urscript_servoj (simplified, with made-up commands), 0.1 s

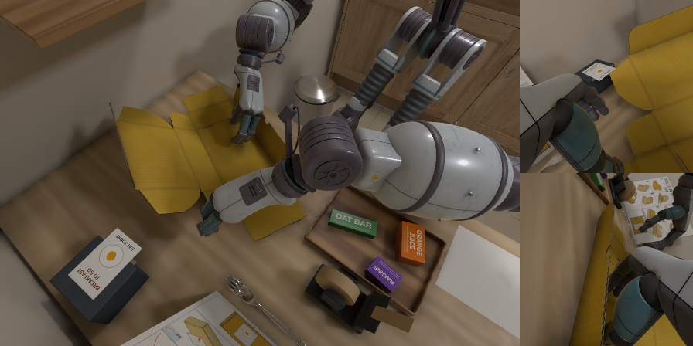R joints 35 27 -30 116 31 -64 -37, 635 -65 803, 43 -13 -89, 36 93 4, 58, tips 19 20 153, 28 97 153, 6 101 154. L joints 58 42 -40 99 42 -60 38, 789 190 878, 5 -26 -97, -99 8 -7, 80, tips 21 -8 153, 30 -109 155, 6 -109 155. Torso joints 488. Base. Camera 874 420 1381, -30 -46 -84, -84 55 0
right: servoj([0.6037, 0.4694, -0.5304, 2.0291, 0.5413, -1.1218, -0.6488])
right: rq_move(130)
right: set_thumb([0.019, 0.020, 0.153])
right: set_index([0.028, 0.097, 0.153])
right: set_middle([0.006, 0.101, 0.154])
left: servoj([1.0138, 0.7277, -0.7011, 1.7292, 0.7405, -1.0418, 0.6629])
left: rq_move(83)
left: set_thumb([0.021, -0.008, 0.153])
left: set_index([0.030, -0.109, 0.155])
left: set_middle([0.006, -0.109, 0.155])
set_torso([0.488])
set_base([0.000, 0.000, 0.0000])

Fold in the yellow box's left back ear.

right: servoj([0.6089, 0.4653, -0.5406, 1.9975, 0.5279, -1.1280, -0.6537])
right: rq_move(118)
right: set_thumb([0.021, 0.016, 0.153])
right: set_index([0.029, 0.100, 0.155])
right: set_middle([0.006, 0.100, 0.154])
left: servoj([0.9718, 0.6752, -0.7275, 1.6792, 0.6680, -0.9834, 0.6746])
left: rq_move(82)
set_torso([0.487])
